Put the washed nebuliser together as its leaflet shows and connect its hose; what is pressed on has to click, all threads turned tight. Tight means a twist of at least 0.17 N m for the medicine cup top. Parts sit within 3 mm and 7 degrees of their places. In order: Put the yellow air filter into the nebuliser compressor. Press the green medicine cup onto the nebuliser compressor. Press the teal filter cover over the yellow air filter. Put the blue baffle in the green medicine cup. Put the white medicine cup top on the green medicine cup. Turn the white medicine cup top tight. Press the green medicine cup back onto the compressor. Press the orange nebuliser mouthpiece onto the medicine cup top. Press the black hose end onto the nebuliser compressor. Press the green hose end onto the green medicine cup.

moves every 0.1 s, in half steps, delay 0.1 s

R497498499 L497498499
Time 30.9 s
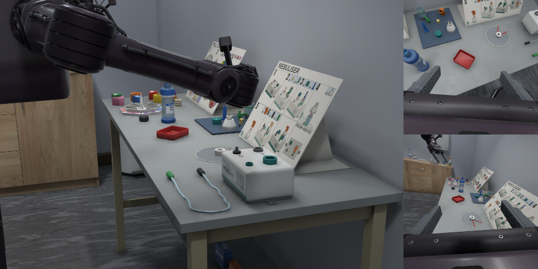C515 R512548565486507599595474516110e455515454 L435549707567573489487497401110e324493672

R497494499 L497492499
R497480499e500484500 L499480498e501482502
R498462496e500466500 L499464498e501464502
R498454496e500458500 L497454499e501458502
R496456497e500460500 L497454499e501460502
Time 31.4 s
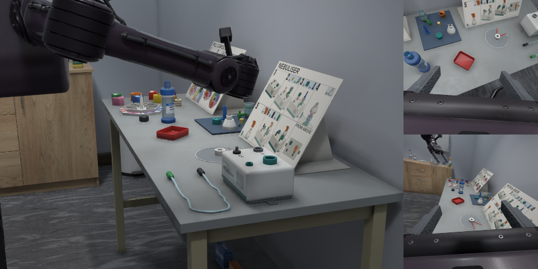C515 R512541565486507599595474516110e455508454 L435542707567573489487497401110e324487672

R497462499e500464500 L497460499e502462504
R499474498e503476501 L497476499e502468504
hold
L499500498
hold
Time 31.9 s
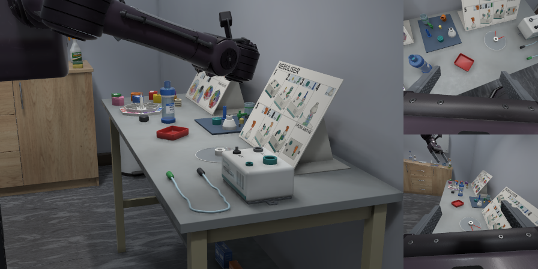C515 R512536565486507599595474516110e455502454 L435537708567573489487497401110e324481672

hold
hold
B500501498
B500503492
B499506482
B498510471
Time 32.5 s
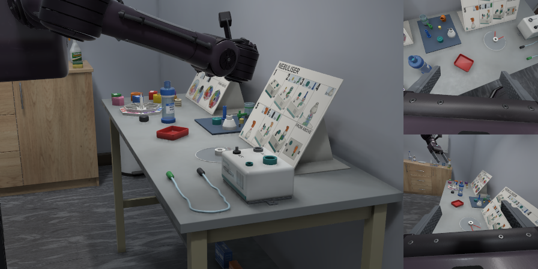C515 R512536563487507599595474514110e451502454 L437537707567573488485497401110e326481675

R496498500 B498514461
B498517453
B498520445
B498522438
B498525432
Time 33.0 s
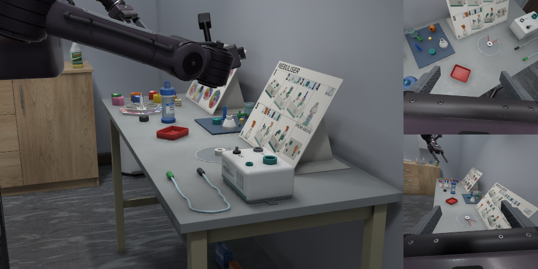C515 R504536547507507599596474495110e424502452 L459537703563573475466497406110e343481693

B498526428
B498527424
B498528421
B498528421
B498528422
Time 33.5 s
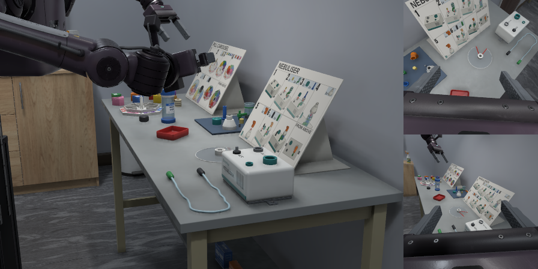C515 R489536529533507594592474470110e383502459 L487537691554573459443497418110e376481714

B498527424
B498526427
B498525432
B498523437
B498519444
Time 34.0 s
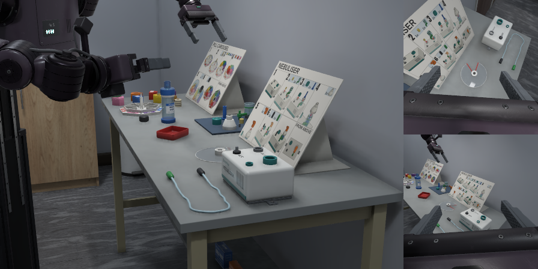C515 R469536515558507581580474446110e349502477 L512537672541573446422497437110e410481724

B498516453
B499514462
B499511471
B499507480
B499503490
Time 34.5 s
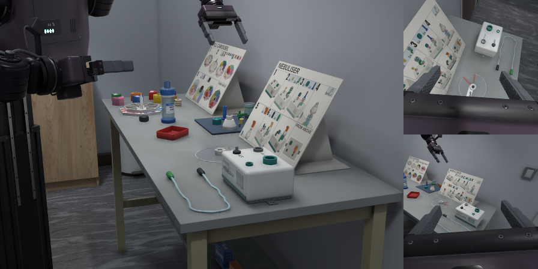C515 R457536510570507572570474434110e334502488 L523537658532573440413497450110e428481725

hold
hold
hold
hold
hold
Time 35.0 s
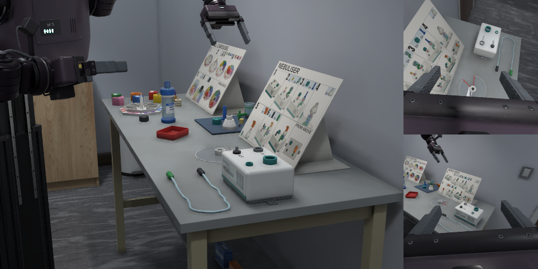C515 R455536509570507571570474433110e333502489 L523537657532573440413497451110e428481725

L501516524503490505500
L506534546506478512460
L510550569508466516460
L511564584510456520460
L512568590510452520500
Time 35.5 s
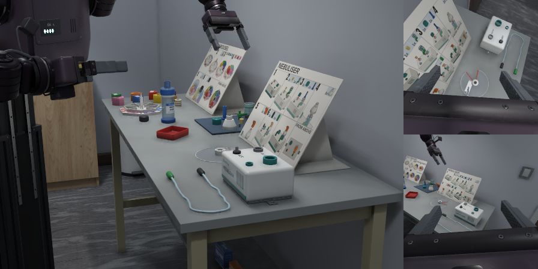C515 R455536509570507571570474433110e333502489 L525546668535579450425492434102e428479724

L513568592509452518460
L512568590510450515460
L512568590511450512470e517512503
L510568591510450511500
L510568591509448509500
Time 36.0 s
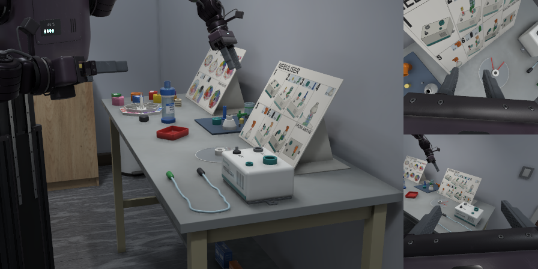C515 R456535509570507571570474433110e333502489 L529565693540588475465490407036e432480725

L511568588510448506500
L511568588509448504500
L511566588509448500500
L510566587508448498500
L510568587509448495500
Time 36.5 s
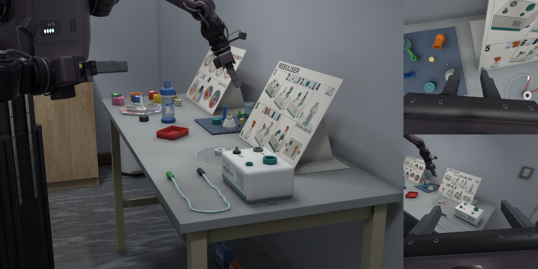C515 R456536509570507571570474433110e333502489 L533584718541591502514496401036e440485724

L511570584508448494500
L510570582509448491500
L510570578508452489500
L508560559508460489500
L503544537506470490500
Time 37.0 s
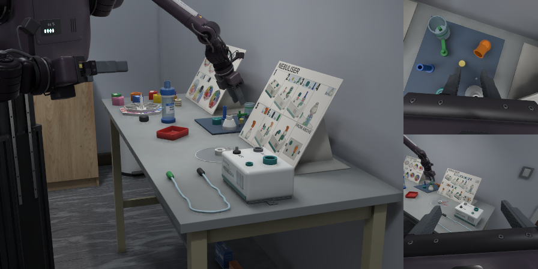C515 R456535510570507571570474433110e333502489 L536606742539587530560501420036e453494722

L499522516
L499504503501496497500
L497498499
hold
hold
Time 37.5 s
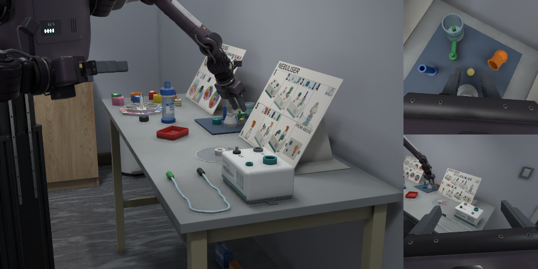C515 R456535510570507571570474433110e333502489 L536609745539585534566500425036e455496721

L506520504
L513540507
L510544506501500502500
L504536503
L500518500
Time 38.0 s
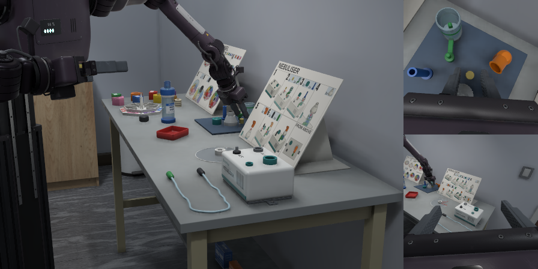C515 R456536510570507571570474433110e333502489 L538617746539586534566501425036e462501718

hold
hold
L496498500500500500478
hold
hold
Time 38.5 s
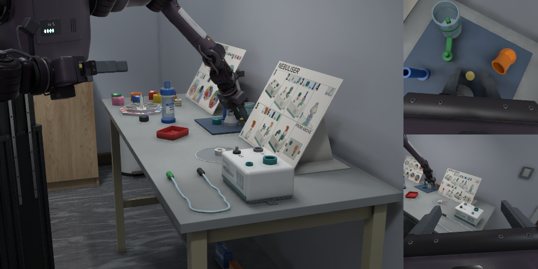C515 R456536510570507571570474433110e333502489 L538619746539586534566501425036e462502718

hold
hold
hold
hold
L498498501499500498496
hold
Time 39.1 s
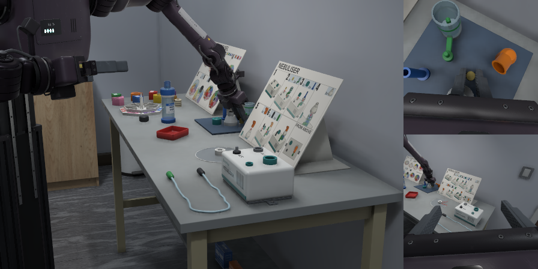C515 R456535510570507571570474433110e333502489 L538619746539586534566500425017e462502718

hold
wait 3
L496496497
hold
L497496499
hold
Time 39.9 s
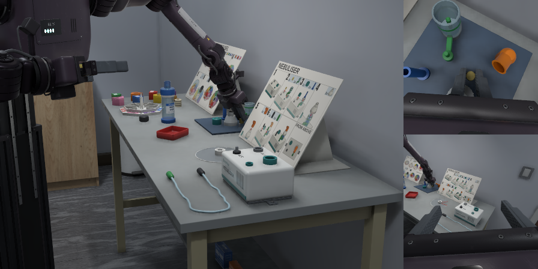C515 R456535510570507571570474433110e333502489 L538618746539585534566500425017e462501718

hold
L494476492501504502500
L487454480499510503500
L484446450497516504500e455470521
L483450419498520505500
L486458402498522505500
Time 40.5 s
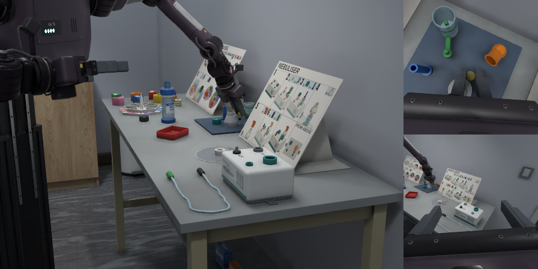C515 R456535510570507571570474433110e333502489 L536610738540587530559501419017e453495722

L490466395497524504500
L491472395497524504500
L492474396497524504500
L492476396499524503500
L493478394499524503500
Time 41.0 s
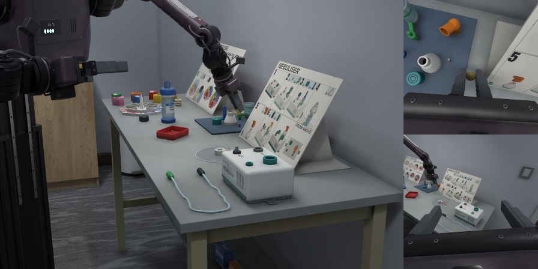C515 R456535509570507571570474433110e333502489 L534601709542589519539501408017e451493723

L495480393499524503500
L495480393496524502500
L495482393496524502500
L496482394498524501500
L496484394500524500500
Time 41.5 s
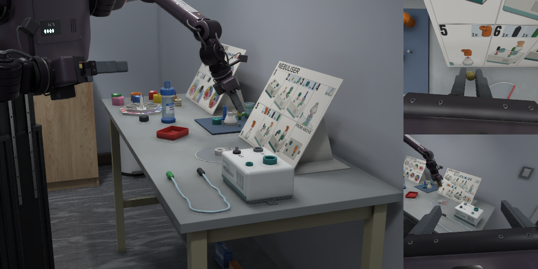C515 R456536509570507571570474433110e333502489 L533596679544590508517500401017e457496720

L498484394500524500500
L499484393497524499500
L497486392497524499500
L498488394499524498500
L499488393499524498500
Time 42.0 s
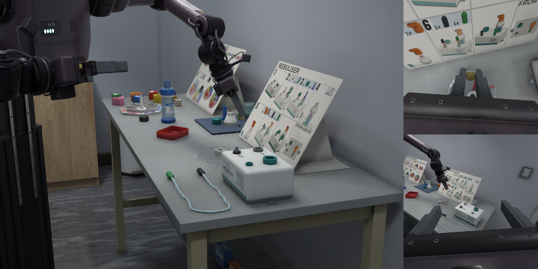C515 R456536509570507571570474433110e333502489 L533592649545589496493499400017e469504713

L502490394498524496500e554526452
L502490394498524496500
L504490393498524496500
L504494393500524496500
L507494394499522494500
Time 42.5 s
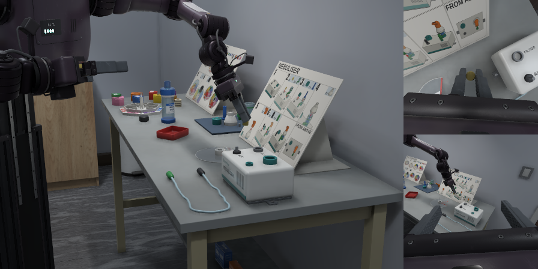C515 R456536509570507571570474433110e333502489 L534590620545588485471499404017e483511698

L512498395497522495500
L519504405497522495500
L522512419497520495500
L514522453498512496500e517510458
L506528486499504498500
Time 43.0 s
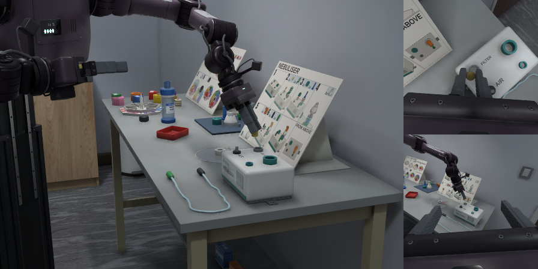C515 R456536509570507571570474433110e333502489 L539592594545586476452500412017e492517683

L503516501499502498500
L498506505
hold
hold
hold
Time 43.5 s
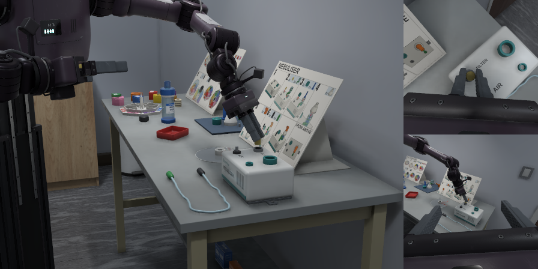C515 R455536509570507571570474433110e333502489 L539595593546585475451500413017e492517683

hold
hold
L500498504
hold
hold
hold
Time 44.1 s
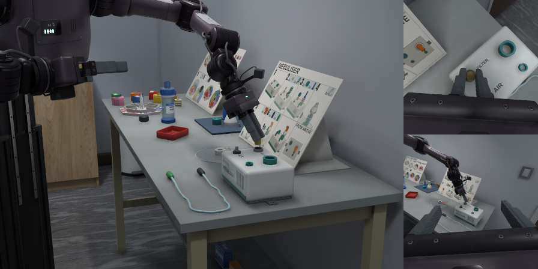C515 R456536509570507571570474433110e333502489 L539595593546585475451500413017e491517683

L498502501
L498506501
L499510503
L499514503
L498514501
L498512501500500500500
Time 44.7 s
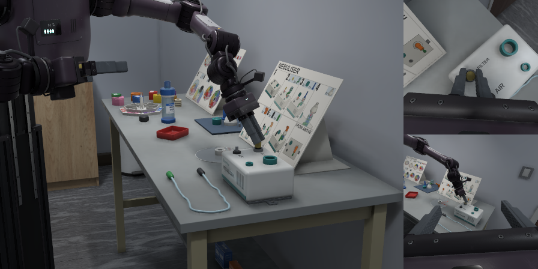C515 R456536509570507571570474433110e333502489 L539598593545585475451500413017e491518682

L499510503
L498504501
hold
hold
L498498501500500500515
hold
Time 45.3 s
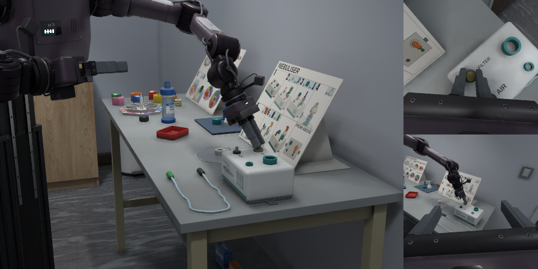C515 R456536509570507571570474433110e333502489 L540600593545586475451500413017e491519682

hold
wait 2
L499498503
hold
hold
L497482513
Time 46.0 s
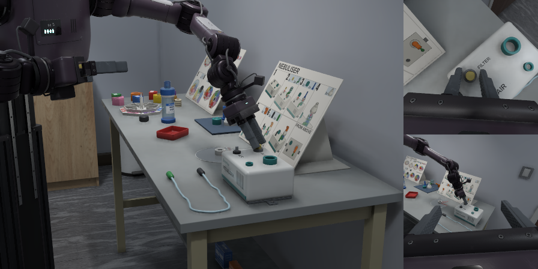C515 R456536509570507571570474433110e333502489 L539600593545586475451500413032e491519682

L498466528500496500500
L499468561500492500500
L499480590501488502528
L498488606499486503500
L499492608499486503500
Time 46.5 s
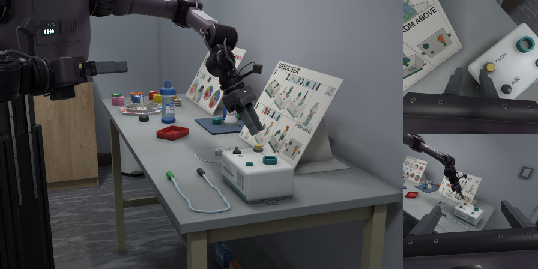C515 R455536509570507571570474433110e333501489 L539593611547586479459500409032e485513696

L499496608501486502500
L498498606501486502500
L498498606500486500500
L499498608502486499500
L499500608503486501500
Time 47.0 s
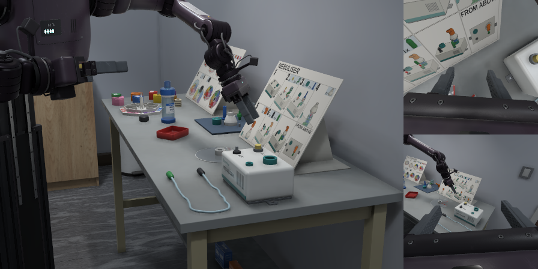C515 R456536509570507571570474433110e333502489 L539592641548586486472500404060e470505712

L498502606501486502500
L498502606500486500500
L498502606499486498500
L499502608500486500500
L499502608500486500500e458482519
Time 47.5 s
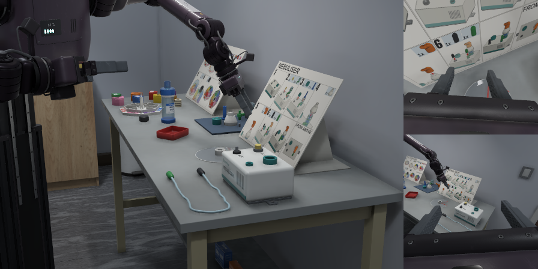C515 R456535509570507571570474433110e333502489 L539593670549587493485501401060e456496721

L498502606500486500500
L498502606501486497500
L496506607501486497500
L497504605499486498500
L496504607500484500500
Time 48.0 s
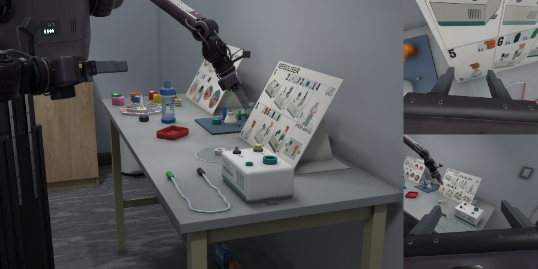C515 R456535509570507571570474433110e333502489 L539595700551586499498500400060e446491724

L498504606502486499500e482494505
L497506605501486497500e488500504
L498506606501486497500e492498502
L498508606501486497500e500502500
L497508605499486498500
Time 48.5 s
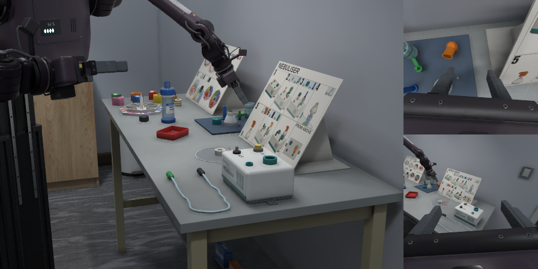C515 R456536510570507571570474433110e333502489 L538597732552585508513501401060e444490724

L497508605499486498500
L497510605501486497500
L497512605501486497500
L496516598501486497500
L496518581501488497500
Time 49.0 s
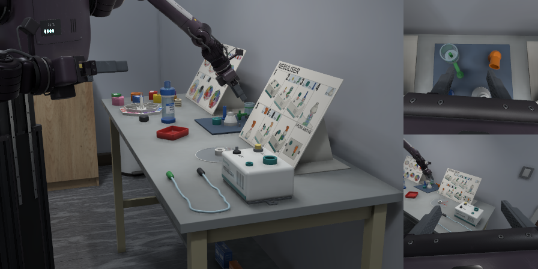C515 R456535510570507571570474433110e333502489 L538601758552585513525500403060e449493723

L499518555501492497500
L497510526501496497500
hold
L497496499
hold
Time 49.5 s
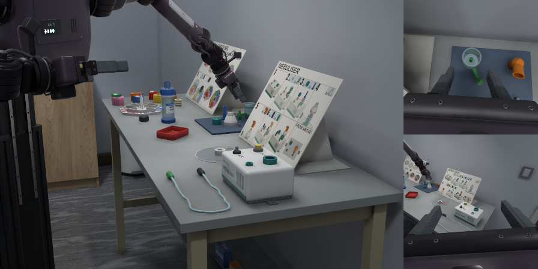C515 R456535510570507571570474433110e333502489 L538603765552584515528500404060e452496722

hold
hold
hold
L496498497
hold
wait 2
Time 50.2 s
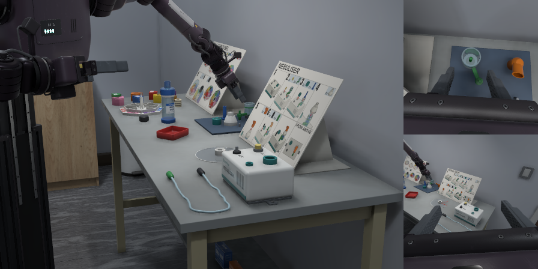C515 R456535510570507571570474433110e333502489 L538603765552584516528500404060e452496722

L512508505
L527520509
L537530511
L537536511
L526534507
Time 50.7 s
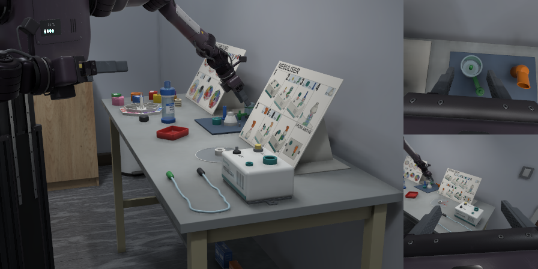C515 R456535510570507571570474433110e333502489 L545610768552584515528500404060e463504717

L510526502
L500512500
hold
hold
L497498499500500500473
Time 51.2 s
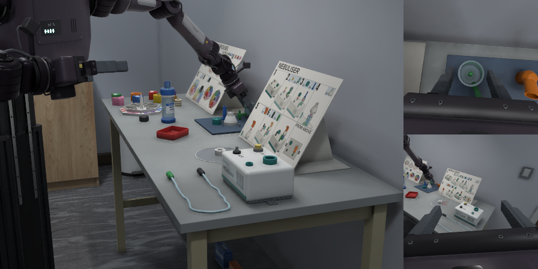C515 R455535510570507571570474433110e333502489 L547614768552584515528500404060e467509714

hold
hold
hold
hold
hold
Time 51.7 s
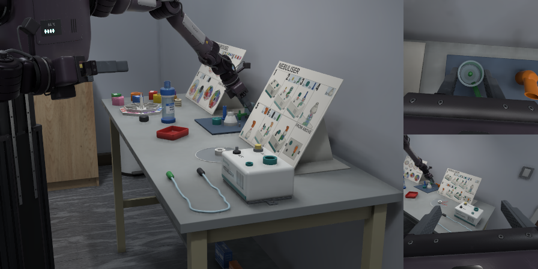C515 R456535510570507571570474433110e333502489 L547614768552584515528500404041e467509714

hold
hold
hold
L498498501502500499490
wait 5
L497498499
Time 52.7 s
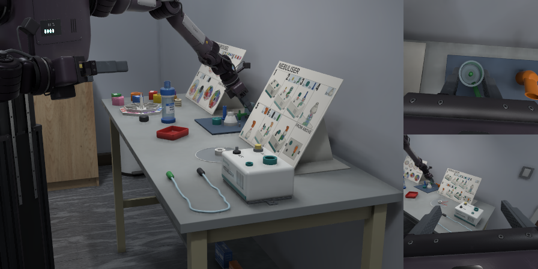C515 R456535510570507571570474433110e333502489 L547614768552584516528500404039e467509714

hold
hold
L497476499
L494452492
L485436467498502501500
